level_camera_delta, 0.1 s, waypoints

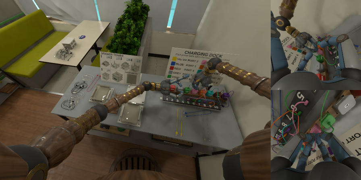R 554 776 583, 3 100 1, 23 -2 97, 1, tips 0 -10 178, 10 3 179, -3 11 178, -14 -3 180. L 368 678 499, 100 0 -10, -10 0 -100, 40, tips 0 30 163, 146 0 158, 0 -30 163, -146 0 158. Base. Head 0 54. Camera 886, 0 81 58, 100 0 0

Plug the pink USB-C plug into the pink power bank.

R500486500500500500499t500507495i486497492m503488493r514503492 L499499500500500500501t500501500i501500499m500499500r500500500 B500500500 E500504
